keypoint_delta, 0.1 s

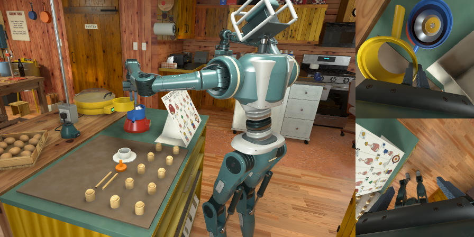R 289 190 1390, 0 100 0, 83 0 56, 110. L -240 358 1170, 0 100 0, 97 0 25, 10. Base. Camera 566, 1 36 93, 100 -3 0

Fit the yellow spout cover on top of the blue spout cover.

R500500500 L521486546491500496509500506 B500500500
